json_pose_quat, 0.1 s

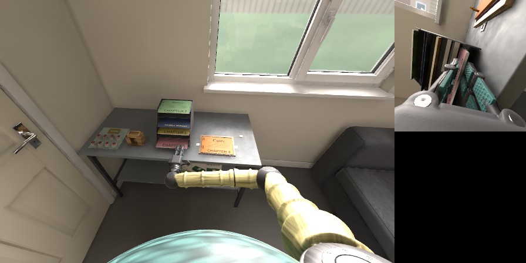R 798 -33 38, 96 -28 -5, -5 2 -100, 16. Base. Head -11 43. Camera 132 -17 808, 72 -14 -68, -19 -98 0
{"arm": {"position": [0.798, -0.033, 0.038], "rotation": [0.413, -0.435, 0.582, -0.550], "gripper": 0.016}, "base": [0.000, 0.000, 0.000], "head": [-0.194, 0.750]}

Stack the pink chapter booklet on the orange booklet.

{"arm": {"position": [0.812, -0.037, 0.037], "rotation": [0.412, -0.436, 0.582, -0.549]}}
